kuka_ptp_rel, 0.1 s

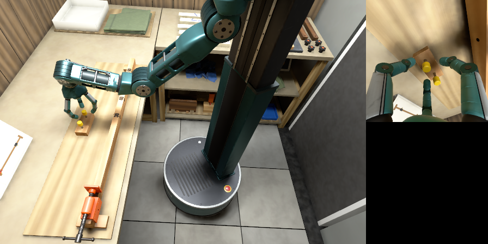R joints 21 40 70 -29 -95 -119, 556 -214 80, 0 14 -99, -5 99 14, 61, tips 0 -37 153, 34 19 153, -35 20 152. Torso joints 670. Base. Camera 469 527 843, -29 -53 -79, -90 43 5

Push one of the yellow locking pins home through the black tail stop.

PTP_REL {A1 0.00, A2 -0.01, A3 -0.24, A4 0.00, A5 0.21, A6 0.12}
GRIP(51.4)
SET_index({index_x -1.2, index_y -0.7, index_z 0.0})
SET_middle({middle_x 1.1, middle_y -0.6, middle_z 0.0})
